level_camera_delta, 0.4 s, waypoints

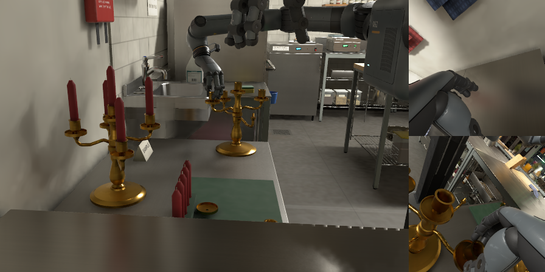R 33 253 1331, -2 100 1, 48 1 -88, 35, tips 16 21 124, 26 72 125, 6 72 125, -13 40 66. L 93 20 539, 0 100 0, 86 0 51, 96, tips 17 13 122, 29 -106 123, 6 -107 125, -18 -107 121. Base. Camera 1280, 0 30 95, 100 -1 0

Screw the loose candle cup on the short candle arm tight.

R501501501502489499501t500500500i500500500r500500500 L501499500 B500500500
